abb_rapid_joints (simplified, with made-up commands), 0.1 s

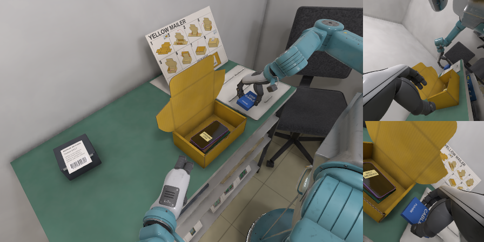R joints 102 35 -84 131 56 -99 94, 467 -100 908, -2 0 -100, 100 -3 -2, 49, tips 15 14 124, 21 78 125, 4 79 125. L joints 5 41 47 121 118 -86 -42, 384 332 970, 32 -55 -77, -39 66 -64, 46, tips 15 -16 125, 22 -77 125, 4 -77 125. Torso joints 190. Base. Camera 181 507 1471, 51 -45 -73, -71 -70 -6
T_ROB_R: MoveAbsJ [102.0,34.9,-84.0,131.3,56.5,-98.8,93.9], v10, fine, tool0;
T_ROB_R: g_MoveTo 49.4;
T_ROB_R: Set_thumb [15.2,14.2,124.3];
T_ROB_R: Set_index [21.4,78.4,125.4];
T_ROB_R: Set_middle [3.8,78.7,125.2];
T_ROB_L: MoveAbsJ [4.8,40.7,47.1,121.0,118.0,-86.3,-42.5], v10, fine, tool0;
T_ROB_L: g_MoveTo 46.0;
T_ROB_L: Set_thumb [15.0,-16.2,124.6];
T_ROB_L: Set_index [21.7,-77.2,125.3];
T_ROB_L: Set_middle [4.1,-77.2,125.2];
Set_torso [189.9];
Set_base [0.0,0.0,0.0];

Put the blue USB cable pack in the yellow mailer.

T_ROB_R: MoveAbsJ [103.3,24.4,-84.0,124.5,55.8,-100.8,96.2], v500, fine, tool0;
T_ROB_R: g_MoveTo 34.5;
T_ROB_R: Set_thumb [16.1,30.1,122.2];
T_ROB_R: Set_index [21.2,68.1,124.1];
T_ROB_R: Set_middle [3.8,72.4,124.0];
T_ROB_L: MoveAbsJ [4.8,40.7,47.1,120.9,118.1,-86.3,-42.5], v10, fine, tool0;
T_ROB_L: g_MoveTo 46.4;
T_ROB_L: Set_thumb [15.3,-15.6,124.4];
T_ROB_L: Set_index [21.6,-77.1,125.3];
T_ROB_L: Set_middle [4.0,-78.0,125.8];
